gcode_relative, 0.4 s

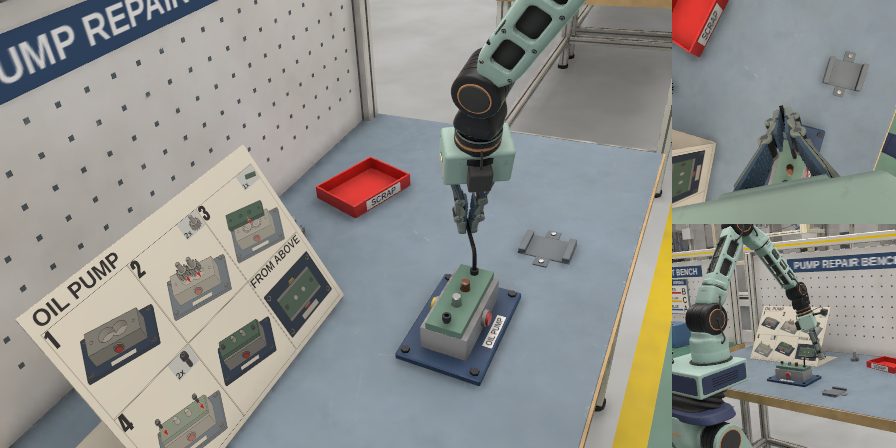R 478 -161 115, 16 -25 -96, -87 -49 -2, 5. Base. Camera 194 620 702, 47 -68 -57, -86 -50 -11

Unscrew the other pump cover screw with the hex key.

G91 G1 X-0.1 Y0.4 Z-2.9 A0.0 B0.0 C0.0 S0.0
